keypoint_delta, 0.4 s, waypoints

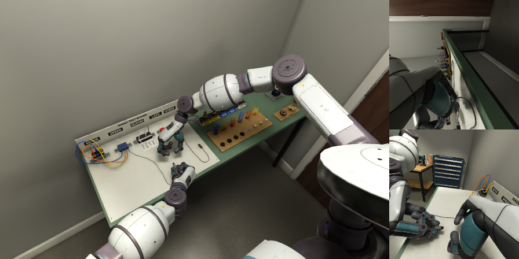R -66 890 601, 13 92 -38, -94 -1 -35, 9, tips 24 37 133, 26 78 135, 9 54 92. L -41 914 535, -50 50 71, -80 6 -60, 0, tips 21 -45 153, 24 -71 155, 9 -55 79. Base. Camera 1769, 4 76 65, 100 -5 0

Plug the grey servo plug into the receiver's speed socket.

R529470507449515529437509550t500500500m500500500 L463437525520545473513538478t501488497i502514495m500500500 B500500500
